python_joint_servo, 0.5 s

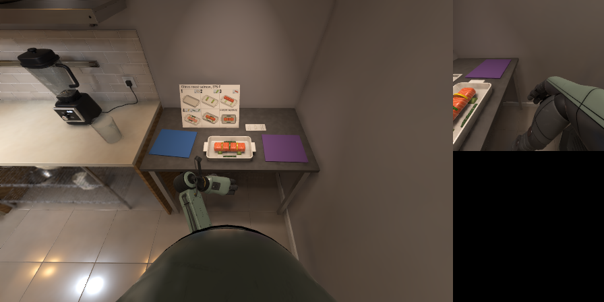R joints -24 2 112 -46 -104 126, 544 22 970, 58 -4 -82, -23 -97 -11, 97, tips 19 0 149, 27 116 151, 5 117 150, -16 118 145. Torso joints 748. Base. Head 0 50. Camera 105 0 1724, 64 0 -77, 0 -100 0
arm.servo_j([-0.422, 0.032, 1.953, -0.797, -1.823, 2.191])
arm.gripper.move(0.097)
arm.move_thumb(0.019, 0.000, 0.149)
arm.move_index(0.027, 0.116, 0.151)
arm.move_middle(0.005, 0.117, 0.150)
arm.move_ring(-0.016, 0.118, 0.145)
torso.move(0.748)
base.move(0.000, 0.000, 0.000)
head.move(0.001, 0.874)

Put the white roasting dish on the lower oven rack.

arm.servo_j([-0.260, 0.191, 1.827, -0.581, -1.905, 2.363])
arm.gripper.move(0.061)
arm.move_thumb(0.019, 0.018, 0.149)
arm.move_index(0.027, 0.096, 0.150)
arm.move_middle(0.005, 0.096, 0.150)
arm.move_ring(-0.016, 0.096, 0.145)
head.move(0.004, 0.874)
